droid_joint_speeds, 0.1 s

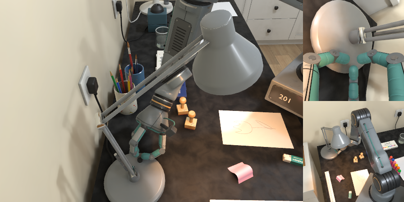R joints 39 58 110 -48 -47 86, 594 -253 46, 72 13 -68, 49 -79 37, 16, tips 0 -16 133, 14 8 133, -14 8 133. Torso joints 514. Camera 801 68 624, -47 -55 -69, -73 68 -5

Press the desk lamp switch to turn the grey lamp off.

[-0.03, 0.05, -0.05, 0.04, 0.01, -0.01, 0.93, 0.000, 0.049, 0.000, -0.047, -0.022, -0.002, 0.037, -0.028, -0.001, -0.001]
